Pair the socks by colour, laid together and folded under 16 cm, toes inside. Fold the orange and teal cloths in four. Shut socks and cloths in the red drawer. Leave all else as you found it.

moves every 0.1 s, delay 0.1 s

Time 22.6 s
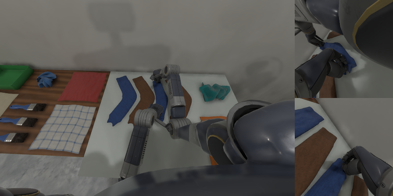C557 R517650382499600502458498591000t514547621i519559625m504555624r488553622l472555609e538621285 L515650312501600502452502413000t516456621i523442625m504444624r488446622l473445610e482619217 E483557

Rt505522488 Lt503475487i498519492r500502500
Rm501493497l500499500 Li500520492m501506497l500501500
Rr500499500
Ri500480492 Lm500507497
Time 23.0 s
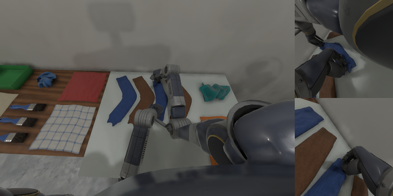C557 R517650382499600502458498591000t514546621i519558626m503555624r488552622l472554609e538621285 L515650312501600502451502413000t515456622i519442626m505444624r488448622l472446610e482619217 E483557

hold
hold
R500498497t505523488i501479492m501493497l500499500 L499500501t505474487
R501495496 L500496503
R502491494 L502491506l500501500
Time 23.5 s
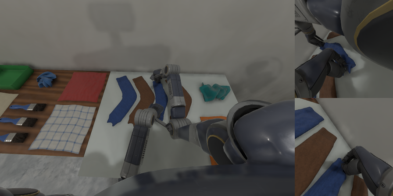C557 R517649382499600502458498591000t514546621i517558626m503555624r488551622l472553609e538621285 L515650313501600501451502413000t514456622i517442626m504444624r488448622l472446610e482619217 E483557

R503486492m501493497r500499500 L503486507i503521491
R503482490t505524487i503479491 L503483507r500501500
R502481490 L503481508
R501482491 L502482506t504474486
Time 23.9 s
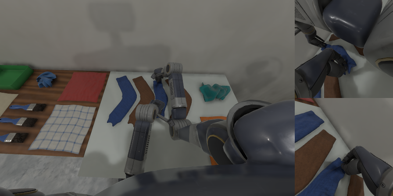C557 R518643378499600502458498591000t514546621i516558626m503554624r488550622l472552609e538622284 L516644316501600501451501413000t516456622i520442626m504444624r488449622l472447610e487616220 E483557

R500483493 L501483504
R498482494m501492496 L499482502e506496506
R495482495 L496482500
R493482497 L493482500
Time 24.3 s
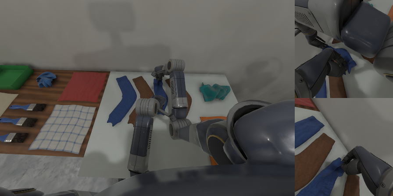C557 R518636376499600502458498591000t514546621i517558626m503554624r488550622l472552609e538622284 L516636318500600501452501413000t516456622i520442626m504444624r488449622l472447610e492612224 E483557

R490480498 L491481500
R488480498 L488481501
R487481498 L487482501
R486483499 L486483501
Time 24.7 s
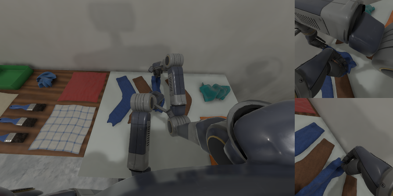C557 R514628375499600502458498591000t514546621i517558626m503554624r488550622l472552609e536620288 L512628318501600501452502413000t516456622i520442626m504444624r488449622l472447610e495610226 E483557

R484485499 L485485501
R484489499 L484489501
R484492499 L483492501
R482495498 L482495501
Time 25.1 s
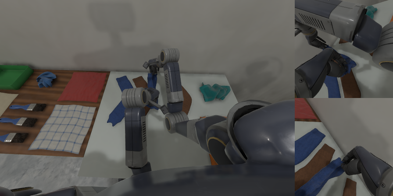C557 R508622375499600502458498591000t514546621i517558626m503554624r488550622l472552609e534618291 L506623319501600502451502413000t516456622i520442626m504444624r488449622l472447610e497608230 E483557

R480496498 L481497501
R477497499 L477498501
R475498500 L474498501e493504510
R473498500 L472498500e493504511
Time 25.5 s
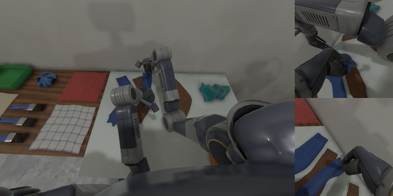C557 R499621375499600502458498591000t514546621i517558626m503554624r488550622l472552609e531616292 L497621320501600502451502413000t516456622i520442626m504444624r488449622l472447610e496608233 E483557

R471498499 L472499500
R472498499 L473499500
R474499499 L474499500
R477499500 L477499500e501496511
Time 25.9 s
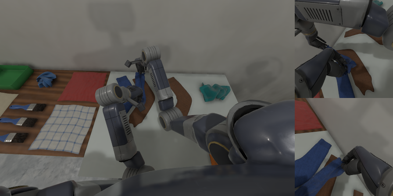C557 R487621375499600502458498591000t514546621i517558626m503554624r488550622l472552609e527614294 L485621321501600501451502413000t516456622i520442626m504444624r488449622l472447610e494610237 E483557

R481499499 L480499500e506492510
R487498499 L486499499e505493508
R491499499 L491499499e502497506
R495499499 L496499499
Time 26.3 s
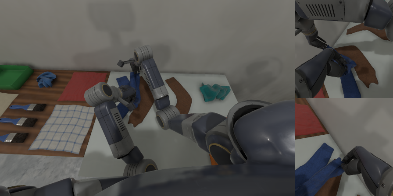C557 R480621376499600502458498591000t514546621i517558626m503554624r488550622l472552609e524612295 L478621321501600501451502413000t516456622i520442626m504444624r488449622l472447610e495607241 E483557

hold
hold
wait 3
L501500499
hold
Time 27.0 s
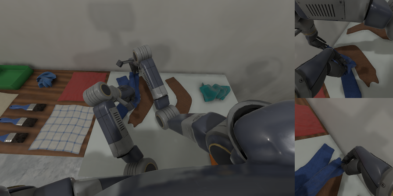C557 R479621376499600502458498591000t514546621i517558626m503554624r488550622l472552609e523612295 L477621321501600501451502413000t516456622i520442626m504444624r488449622l472447610e495607242 E483557

hold
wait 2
R498502499 L498502499
R497505499 L496505499
R494509499 L494509499
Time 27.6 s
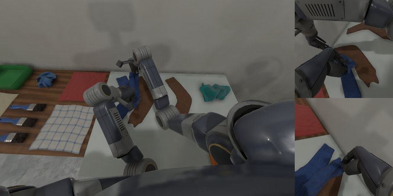C557 R478621376499600502458498591000t514546621i517558626m503554624r488550622l472552609e523612295 L477622321501600501451502413000t516456622i520442626m504444624r488449622l472447610e495607242 E483557

R492513499 L492513499
R490515499 L490515499
R489515499 L489516499
R488515499 L489515500
